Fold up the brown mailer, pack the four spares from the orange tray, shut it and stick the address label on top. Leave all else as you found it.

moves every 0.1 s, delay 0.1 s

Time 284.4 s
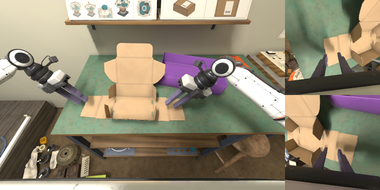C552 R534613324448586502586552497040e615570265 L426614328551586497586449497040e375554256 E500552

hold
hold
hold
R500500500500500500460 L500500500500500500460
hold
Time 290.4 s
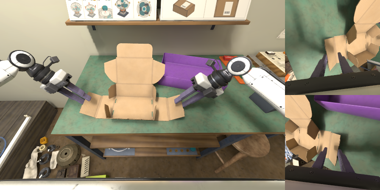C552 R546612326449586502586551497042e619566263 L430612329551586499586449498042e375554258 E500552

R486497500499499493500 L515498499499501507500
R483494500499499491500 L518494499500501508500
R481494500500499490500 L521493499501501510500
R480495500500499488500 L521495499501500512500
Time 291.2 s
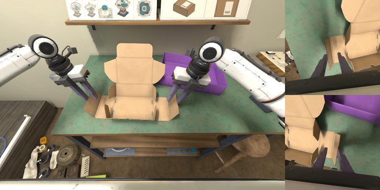C552 R535606326482598501598518497041e602563283 L440606329517599500599483497040e383551272 E500552

R493498499499499502500 L507500500500501498500
R505496499499500508500 L495497500499500491500
R520499499500500515500 L481500500499500485500
R530504498501500519500 L470504501499500481500
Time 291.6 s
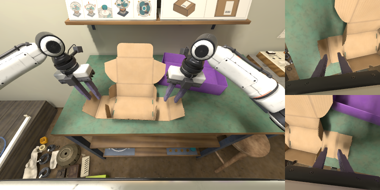C552 R535605326478597500597522497040e608563278 L441605328522597499597477497040e380551267 E500552

R532512498501500520500 L469511501499500480500
R528518499501500518500 L472518501500500482500
R521523500501500515500 L479523501500500485500
R511524500501500512500 L489524501500500488500
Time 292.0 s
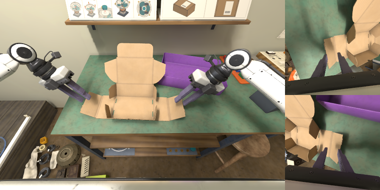C552 R548611325451587501587549497040e621566260 L428611329549587498587451498040e375554257 E500552

R495515501 L505515500500500494500
R482503501500500501500 L518503499e501500502
R480494500 L519494500
R485491500 L514491499
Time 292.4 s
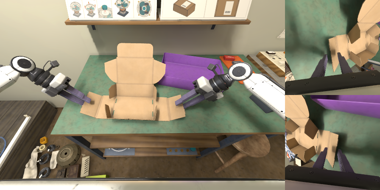C552 R545616325444583501583556498040e619569260 L431616329556583498583444498040e376555257 E500552

R492494501 L508494499
L503498500
hold
hold
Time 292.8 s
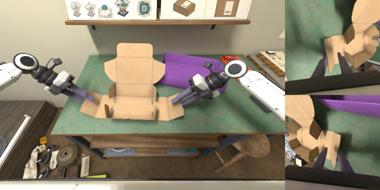C552 R542614326444583502583556498040e619569261 L434614329555583498583444498040e376555258 E500552

R500500500500500500460 L500501500500500499460
hold
hold
hold
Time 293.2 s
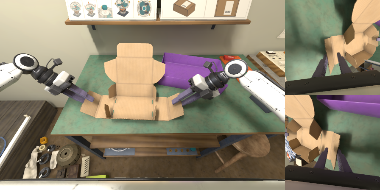C552 R542614326444583502583556498013e619569261 L434614329556583498583444498015e376555258 E500552

hold
hold
L499500500500500501500
hold
hold
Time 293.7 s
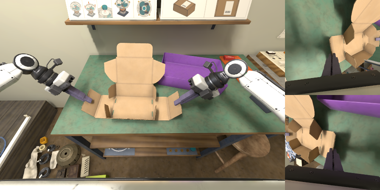C552 R541614326444583501583556498002e619569261 L434614329556583498583444497002e376555258 E500552

R495488500500500493500 L504488500500500507500
R490476500499500486500 L510475500501500514500
R484470500499500484500 L517470499501500516500
R479472500499500484500 L522472499500500516500
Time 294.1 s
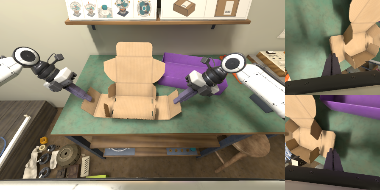C552 R539607326457590501590543497002e613565272 L436607329542591499591458497002e377551262 E500552

R473474501499500485500 L527475500500500515500
R471477501500499486500e466477539 L529478499501500514500
R470482501500499487500e467469536 L530482498501500513500
R469486501499500488500e466465532 L531485499500500512500
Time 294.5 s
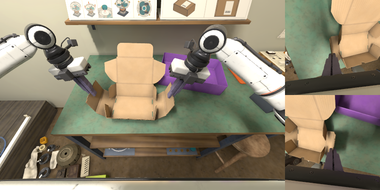C552 R528596326481598501598519497002e598555289 L447597328519598500598481497002e387547276 E500552

R470490501499500490500e466467526 L531490500500500510500
R474494500500500492500e471472518 L527495499500500508500e524488522
R484497500e484485509 L517498499
R494499500500499500500e497494502 L507500500500500500500
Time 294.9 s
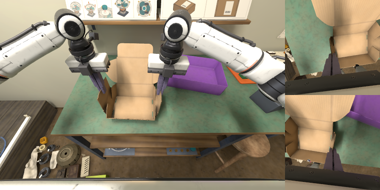C552 R517593326497600500600503496002e585543297 L459593328503600500600497496002e397543286 E500552

Re502501499
hold
hold
R509502500500500504538 L491503500500499495538
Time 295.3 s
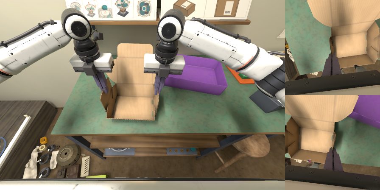C552 R516593326497600500600503497002e586543297 L459593328503600500600497496002e397543286 E500552

R519505499500500509500 L481505501500499491500
R525507499500500513500 L475508501499500487500
R527510499501500515500 L473511501499500485500
R526512499501500517500 L473513501499499483500
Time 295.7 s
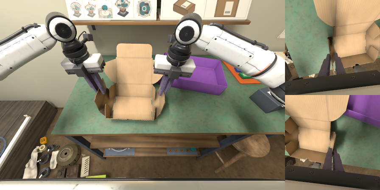C552 R525595326482598500598518497027e603549288 L451595328517598499598483497037e385546275 E500552

R524512498500500517500 L475512501499500483500
R522502499500500513500 L478501501500500487500
R519488500500500508500 L482488501500500492500
R516477499500500504500 L484477500500500496500
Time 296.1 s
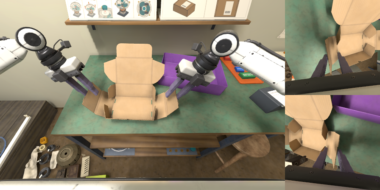C552 R535597326461592501592539497040e617552275 L441597328539592499592461497040e377548264 E500552

R515474499 L489472500500500500500
R521480499500500501500 L505471500500500508500
R526489499500500503500 L519474500500500514500
R519496500 L517484500501500511500
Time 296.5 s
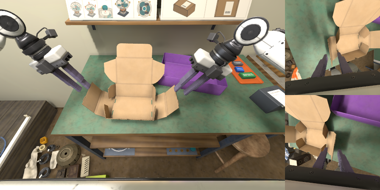C552 R544588325458591502591542497040e622548270 L440586329534594499594466497040e381543270 E500552

hold
hold
hold
R503506500500500500510e503498497 L506503500502514501540
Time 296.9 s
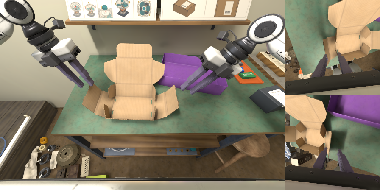C552 R547587325456590501590544497040e623548269 L442583328527596499596473497040e382542271 E500552

R504511499500500501500 L510506500505528503540
R504513500 L511507501506533504540e512500513
R504513500500500501500 L511506501506533504540e511497512
R505513500 L511506501506532504533
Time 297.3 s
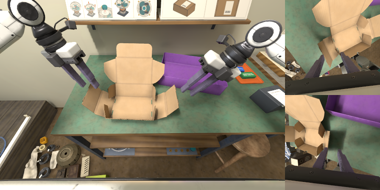C552 R548592325455589501589545497050e624549267 L446585329522597496588478457080e386542277 E500552

R505512500500500501500 L511507501506532504500
R504512500 L511507501506533504500
R503512500500500501500 L510507501506533504500
R502514500 L510506502506533504500
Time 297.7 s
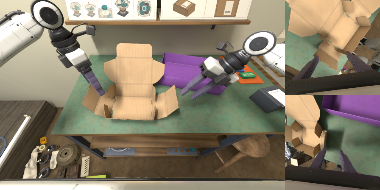C552 R550597325454589501589546497050e625550265 L451588329514599496557489418109e391543281 E500552

R499515500500500501500 L511507502506533504500
R498515500500500502500 L511508502506532503500
R498515499 L510511502506530503500
R498515500501500501500 L507522501504520502500
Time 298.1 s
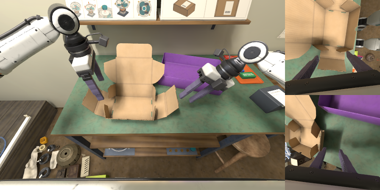C552 R550604325452588501588548497050e625553263 L456592330507600500511499401109e395544284 E500552

R497515500501500501500 L503532501502509501500
R498515500500500502500 L500529500e499509497
R496513500500500502500 L500518500500500500500
R489502501500500504500 L500510500
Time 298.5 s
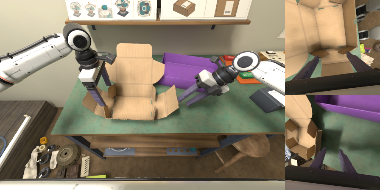C552 R549610325450587501587550498050e625555262 L457603330505600502497502400109e395548283 E500552

R480490501500500508500 L500506500
R472483502501500510500
R466482502501500511500
R462485502500500511500
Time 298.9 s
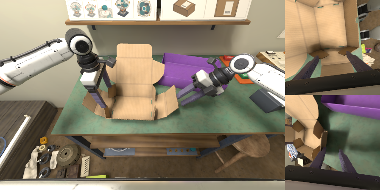C552 R539606326440580502580560498050e623558264 L457605331505600503497503400109e395548283 E500552

R461490502500500511500
R463496501500500511500
R468500501500500509500e491510505 L500504499
R481501501500500505500
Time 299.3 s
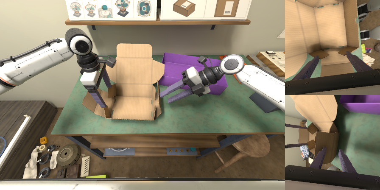C552 R522602326428569502569572498050e618563267 L457605331505600503497503400109e395548283 E500552

hold
hold
hold
hold
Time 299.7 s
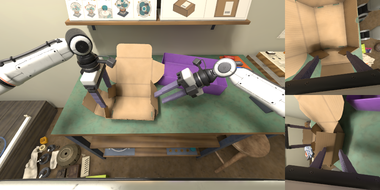C552 R519603326426567502567574498050e618563268 L457605331505600503497503400109e395548283 E500552

L505506497499500500460
L509508494498500500460
L512510491497500500460
L511513491498500500460
L507512495498500500472
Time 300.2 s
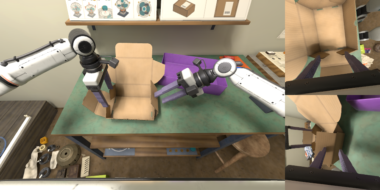C552 R519603326426567502567574498050e618563268 L460605329505600501497501400074e397549285 E500552

L503509497
hold
hold
hold
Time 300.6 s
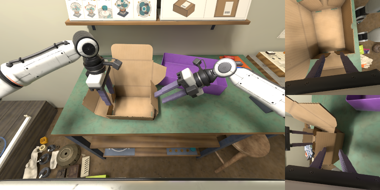C552 R519603326426567502567574498050e618563268 L462606328505600500497500400056e398550285 E500552

hold
hold
L500508499500500500472
L500510499
L499507499
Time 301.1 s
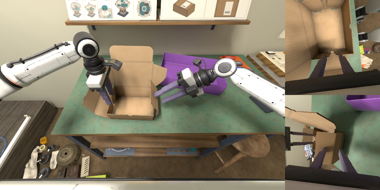C552 R519603326426567502567574498050e618563268 L462608328505600500497501400028e398550285 E500552

L499506499
hold
L499506500
hold
hold
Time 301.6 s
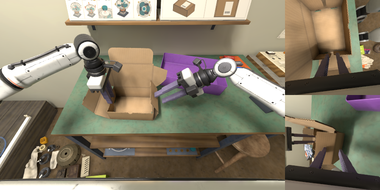C552 R519603326426567502567574498050e618563268 L462608328505600501497501400027e397551285 E500552

R491502501
R483504501
R482506501500500499500
R484506501500500497500
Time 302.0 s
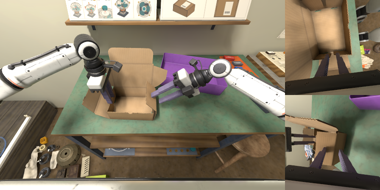C552 R514604326426567502567574498050e615565270 L462608328505600501496501400027e397551285 E500552

R488508501499500491500
R493509500499500484500
R496508501499500481500
R497508501499500482500
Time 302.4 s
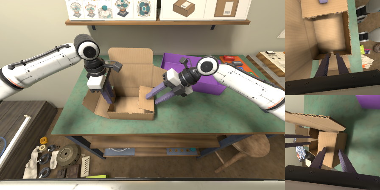C552 R510607326441581502581559498050e608562279 L462608328505600501496501400027e397551285 E500552

R498506501500500488500
hold
hold
hold
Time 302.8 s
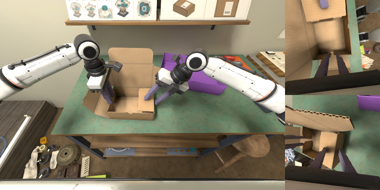C552 R510608327450587502587550498050e604560283 L462608328505600501496501400027e397551285 E500552

R499508501499500496500 L499506499
R498515501499500492500
R497515501499500489500
R498512500499500487500
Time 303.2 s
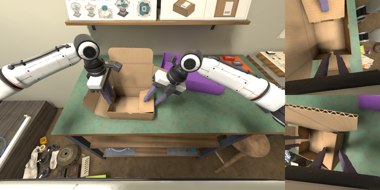C552 R509612327459591501591541497050e600559286 L462608328505600501496501400027e397551285 E500552

R499512500499500484500
R499512500499500483500
R499511501500500484500
R500510501500500485500
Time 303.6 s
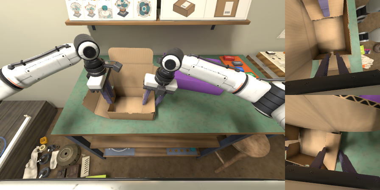C552 R509617327482598501598518497050e588557293 L462608328505600501496501400027e397551285 E500552

R500508501499500486500e474491512
R500506500499500487500
R500504500500500492500
hold
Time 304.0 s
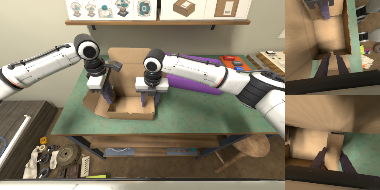C552 R509619326500600500600500497050e578554297 L462608328506600501496501400027e398550285 E500552

R501501501
hold
hold
R506501501500500500493
